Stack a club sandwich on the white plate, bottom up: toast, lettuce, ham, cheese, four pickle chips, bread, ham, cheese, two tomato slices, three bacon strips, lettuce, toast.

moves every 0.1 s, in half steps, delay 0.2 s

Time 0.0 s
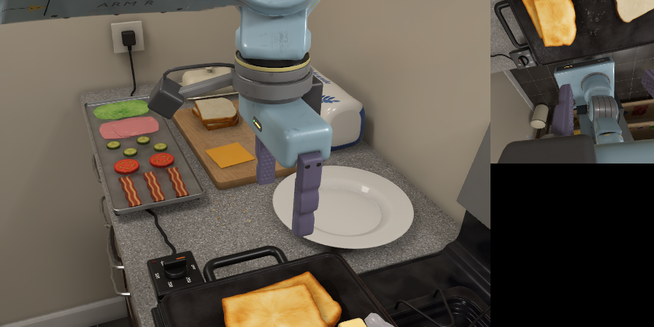C531 R507568360499600500536500407072e437519320

hold
R500516512498500500500
R498540528494502497460
R498564544490504497460
R497580554485504494464
R501588559483506494500
R499594558483506494500
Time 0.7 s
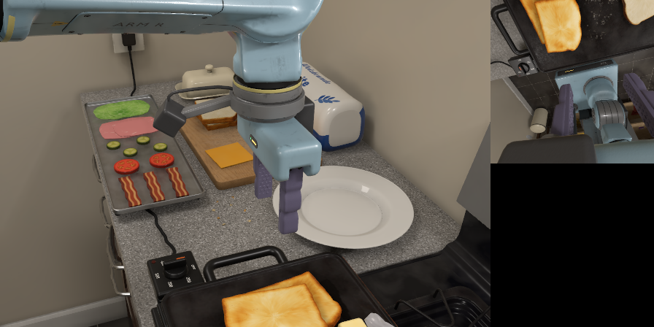C531 R507578366501600494534494406046e440520321

R500594550483506494500
R500596546483506492500
R503598541483506492500
R502602533483506494500
R502590518486504496500
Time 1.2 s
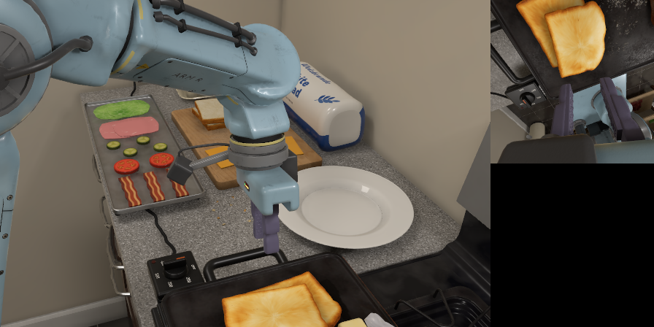C531 R507607381507597475527474407030e461524333

R503570504494502497500
R502542496
R502518498
R500502500500500500500
hold
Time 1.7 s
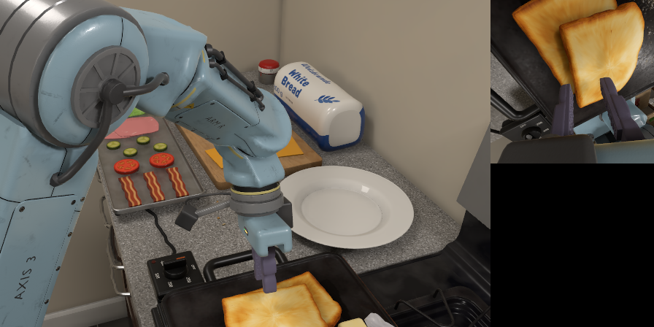C531 R508623383508595469525468409030e470529340

R500500500500500500495
R500506498
R499514496
R499520494
R499522494
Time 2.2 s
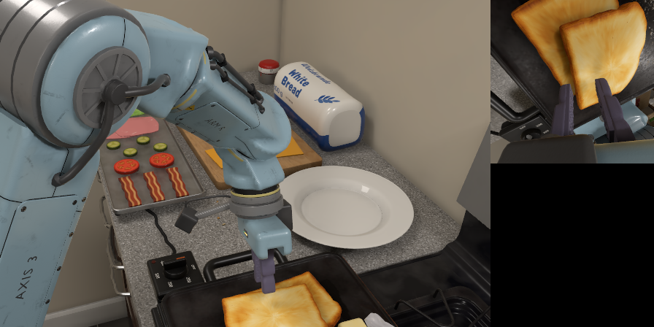C531 R508624383509595469525468409025e470529340

R501518494
R503512494
R503506494
hold
R501500496
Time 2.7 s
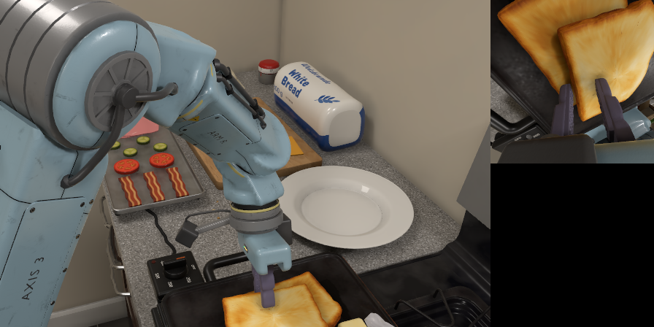C531 R508628381508595469525468409025e472530341

R500500498500500500488
hold
hold
hold
R500502500500500500494
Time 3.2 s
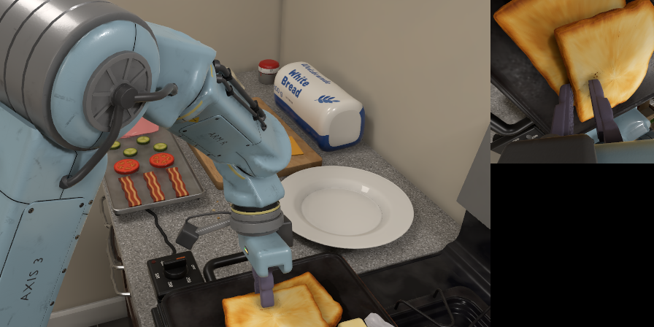C531 R508628381508595469525468409013e472530341

hold
hold
hold
hold
hold
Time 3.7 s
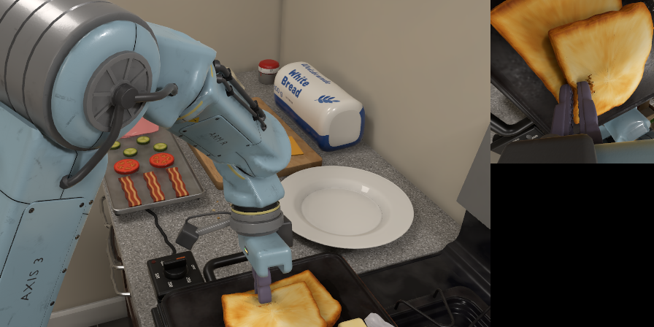C531 R508628381508595469525467409006e472530341

R500498500
R500486500
R501472496
R504456488
R506442483
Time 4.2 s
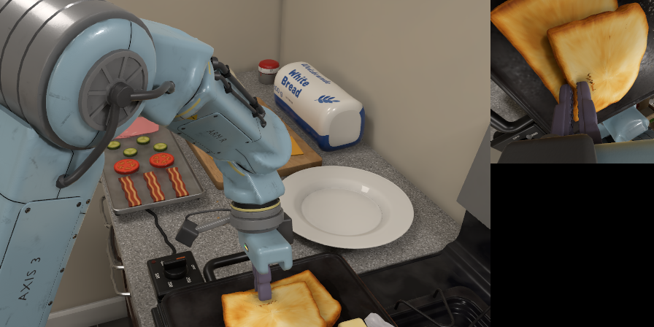C531 R508625381508595469525467409006e470529340

R511430475
R517426476
R521432497
R520442517
R515458526
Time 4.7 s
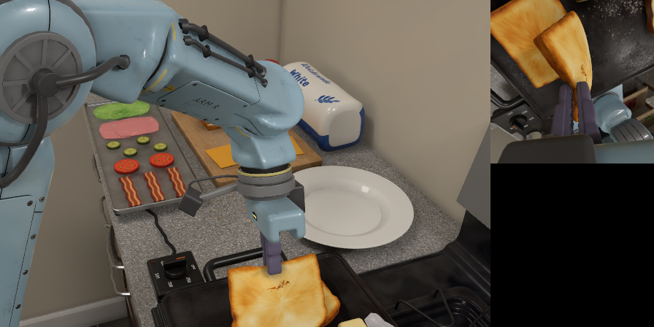C531 R511609376508595469525468409006e463525334

R509472521
R506488513
hold
R500500500
hold
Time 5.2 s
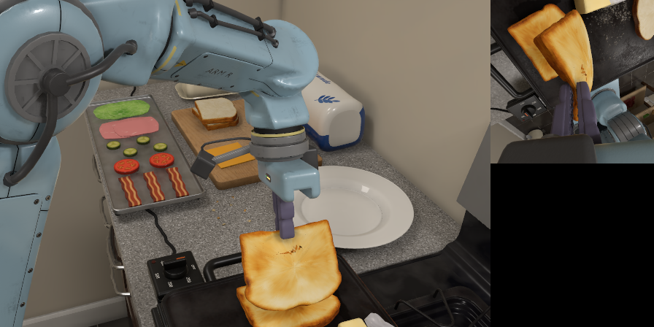C531 R514601381508595469525468409005e464526335

hold
hold
hold
hold
B500501500
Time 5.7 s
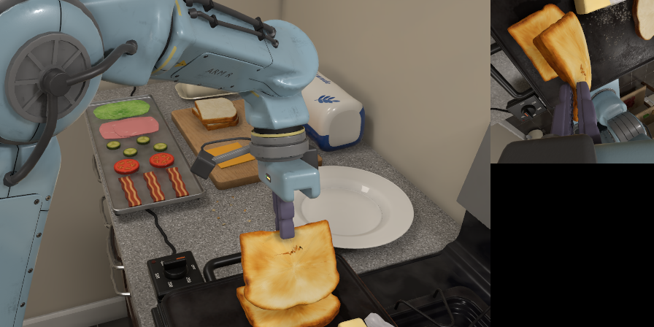C531 R514601381508595469525468409005e463525335

B500507500
R500500500 B500516500
B500527500
B500536500
B500544500
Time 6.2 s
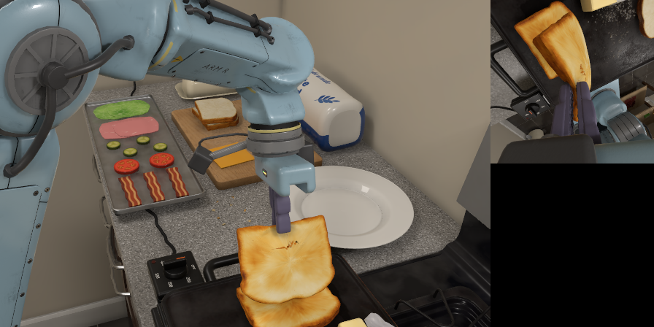C531 R512601386508595469525468409005e461525341

B500551500
B500558500
B499563500
B499564500
B500565500
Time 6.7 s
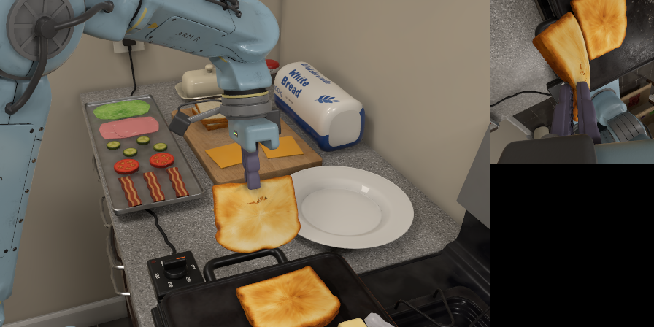C531 R501601413508595469525468409005e450525368

B500564500
B500563500
B500560500
B500554500
B500547500
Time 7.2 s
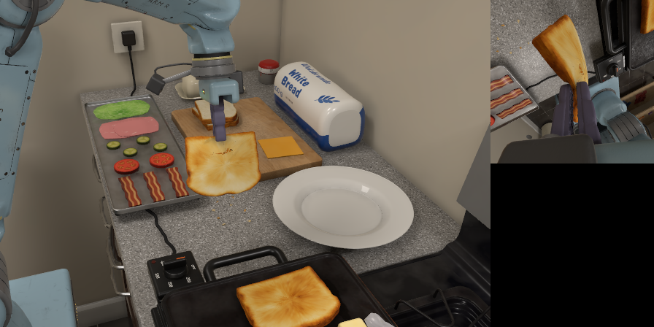C531 R490601443508595469525468409005e440525394

B500539500
B500531500
B500522500
B500511500
hold
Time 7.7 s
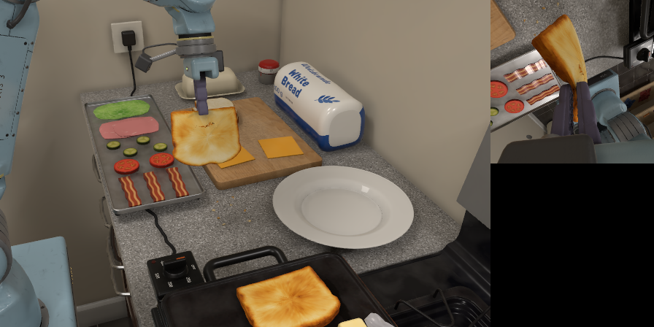C531 R481601464508595469525467409005e431525417

hold
hold
hold
hold
hold
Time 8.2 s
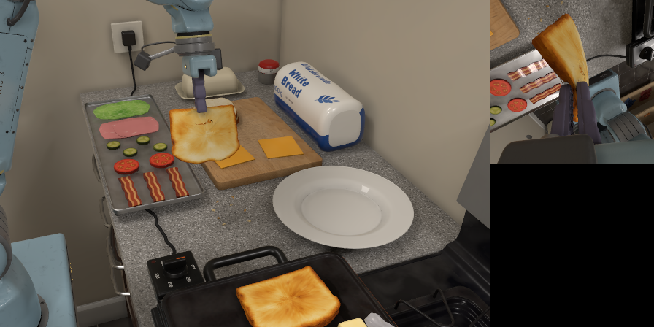C531 R481601465508595469525468409005e431525419

hold
hold
R516504498
R539508495498498500500
R564514492
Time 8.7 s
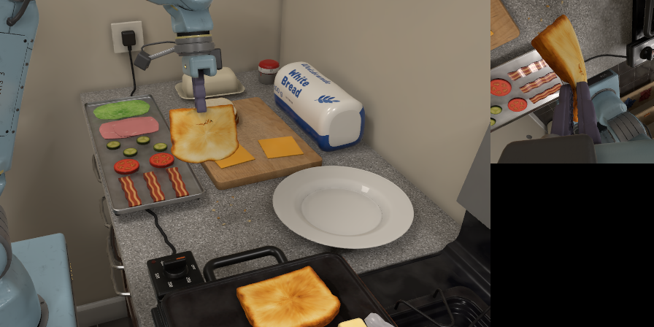C531 R482601465509595469525468409005e431526420

R580518490496496498500
R596522488496496498500
R602524489496496499500
R604526489494496497500
R604528491494496497500
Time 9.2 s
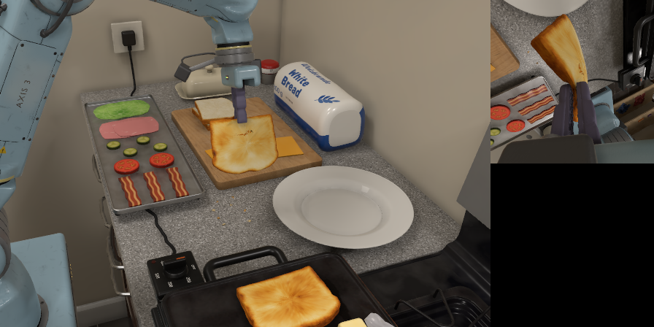C531 R504606462510594466528465411005e446532424

R602530493496496498500
R604534493496494498500
R599536495496494498500
R595540498496496498500
R584546505496496498500
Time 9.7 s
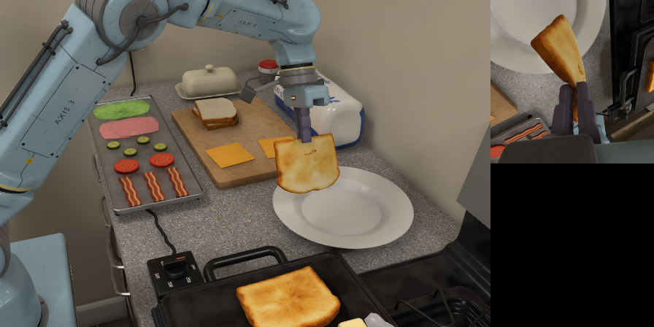C531 R530614460513592463531461414005e460543429

R571548509e554566521
R546546516e540554517
R524544517500500498500e524538515
R506542517e513524512
R498540512
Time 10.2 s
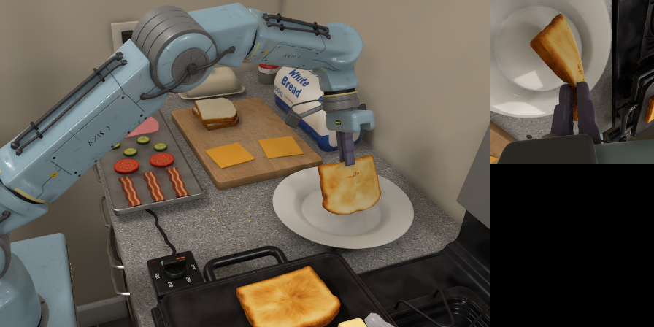C531 R548626462514591461533458415005e475560435

R494534517
R489528527
R486534532
R488544531
R490550527
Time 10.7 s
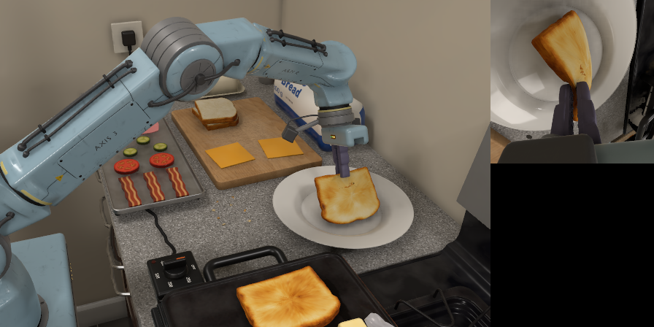C531 R547636467515591461533458415005e478566438

R493552519
R495546511
R497536506500500500509
R500520502
R500508502500500500518
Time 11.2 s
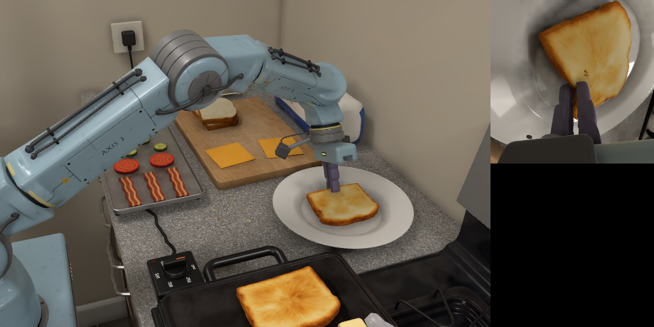C531 R545649473515591461533458415005e479572443

R498502504
R497500506
hold
hold
R500500500
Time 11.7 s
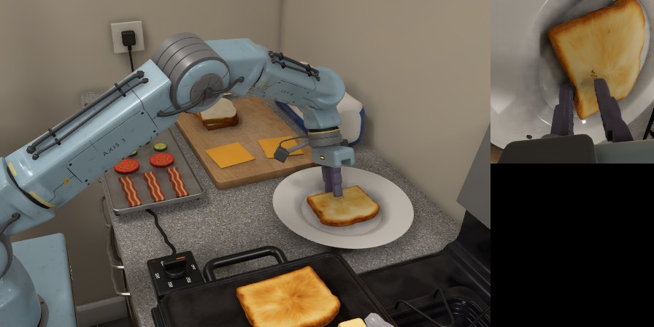C531 R544650474515591461533458415024e480573444

hold
R500498502500500500506
R497488508
R492476515
R479462522500498500500
